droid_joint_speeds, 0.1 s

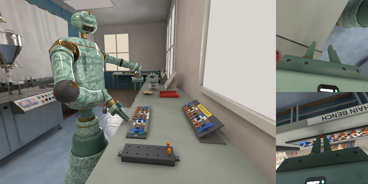R joints 46 47 -98 126 20 -96 126, 377 -178 30, 71 -1 -70, 1 100 -1, 11. L joints 67 71 -80 117 104 -97 -2, 377 340 119, -1 0 -100, -98 -21 0, 42. Torso joints 405. Base. Camera 555 -914 365, -14 97 -21, 99 14 -2

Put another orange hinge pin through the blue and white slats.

[0.05, 0.04, 0.01, -0.04, 0.02, 0.16, -0.05, 1.00, 0.00, 0.00, 0.00, 0.00, 0.00, 0.00, 0.00, 0.62, 0.000, 0.000, 0.000, 0.00]
